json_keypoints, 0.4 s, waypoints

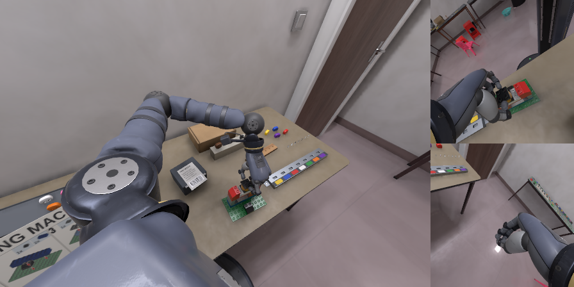R 397 -361 265, 0 0 -100, 100 0 0, 0, tips 16 43 123, 24 52 125, 6 49 125, -10 42 60, -22 40 55. L 366 163 122, -12 12 -99, 33 94 7, 20, tips 17 -22 107, 17 -69 108, 6 -45 63, -10 -42 56, -22 -41 51. Base. Head 46 46. Camera 106 58 600, 49 50 -72, 72 -70 0
{"right": {"points": [397.0, -361.4, 385.3, 387.1, -361.2, 265.3, 407.1, -361.3, 265.3], "thumb": [16.0, 42.8, 123.4], "index": [24.2, 51.6, 125.1], "middle": [5.8, 49.4, 124.6], "ring": [-9.8, 41.5, 60.4], "little": [-21.7, 40.2, 54.6]}, "left": {"points": [380.3, 148.4, 240.5, 372.7, 181.2, 123.6, 359.5, 143.9, 120.7], "thumb": [17.2, -22.3, 107.3], "index": [17.4, -69.3, 107.8], "middle": [6.2, -44.6, 63.3], "ring": [-10.2, -41.7, 56.2], "little": [-21.9, -41.5, 50.9]}, "base": [0.0, 0.0, 0.000], "head": [0.800, 0.800]}

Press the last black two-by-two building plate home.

{"right": {"thumb": [15.7, 44.6, 123.2], "index": [23.7, 49.8, 124.5], "middle": [5.8, 48.5, 124.1], "ring": [-9.9, 41.9, 59.7], "little": [-21.5, 40.2, 54.6]}, "left": {"points": [380.3, 148.4, 240.4, 373.5, 183.5, 123.7, 358.6, 141.6, 120.5], "thumb": [16.2, -19.3, 107.3], "index": [16.4, -74.3, 107.9], "middle": [6.2, -44.1, 70.6], "ring": [-10.2, -40.7, 62.2], "little": [-21.0, -39.1, 57.8]}, "head": [0.799, 0.800]}
